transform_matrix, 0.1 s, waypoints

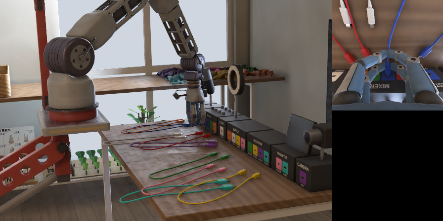R 791 277 37, 4 0 -100, 1 100 0, 0, tips 18 -6 144, 18 4 143, -18 11 146, -18 -11 146. Base. Camera 84 -1744 527, 27 94 -20, 96 -28 -3
matrix: -0.999 0.006 0.036 0.791 0.006 1.000 -0.002 0.277 -0.036 -0.001 -0.999 0.037; gripper: 0.000; thumb: 0.018 -0.006 0.144; index: 0.018 0.004 0.143; middle: -0.018 0.011 0.146; ring: -0.018 -0.011 0.146
base: 0.000 0.000 0.000

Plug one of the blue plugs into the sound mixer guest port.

matrix: -0.999 0.005 0.035 0.805 0.006 1.000 0.005 0.278 -0.035 0.005 -0.999 0.037; thumb: 0.018 0.025 0.121; index: 0.018 -0.038 0.107; middle: -0.018 -0.039 0.103; ring: -0.018 0.038 0.104
base: 0.000 0.000 -0.001
